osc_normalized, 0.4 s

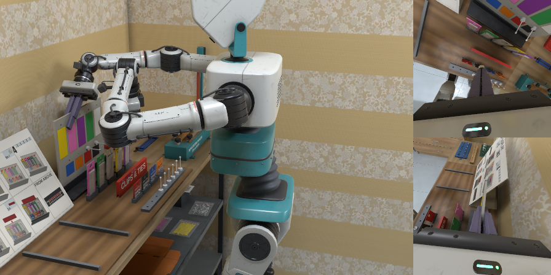R 653 16 1051, 7 70 -71, 100 -9 0, 6. L 418 12 1021, 5 -19 -98, 48 -86 19, 3. Base. Camera -162 1564 1623, 19 -92 -34, -98 -21 1

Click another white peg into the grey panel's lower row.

[0.000, 0.000, 0.000, 0.000, 0.000, 0.000, 1.00, 0.304, -0.075, 0.291, 0.212, -0.510, -0.252, 1.00, 0.000, 0.000, 0.000]
